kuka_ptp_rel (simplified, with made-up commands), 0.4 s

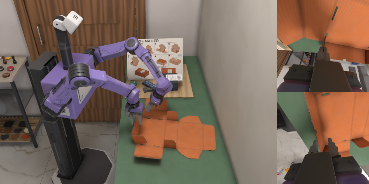R joints 144 6 34 110 -25 -51 -28, 456 -67 906, 9 0 -100, 99 11 9, 36. L joints 111 16 49 75 -4 -99 76, 483 90 875, -47 -10 -88, 16 -99 3, 2. Torso joints 687. Base. Camera 804 -1181 2000, -23 77 -60, 96 26 -3

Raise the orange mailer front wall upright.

R: PTP_REL {A1 0.06, A2 -0.06, A3 0.03, A4 0.04, A5 0.02, A6 0.01, A7 0.06}
L: PTP_REL {A1 -10.39, A2 -8.14, A3 -1.13, A4 -22.37, A5 19.75, A6 -23.99, A7 6.45}
L: GRIP(0.0)
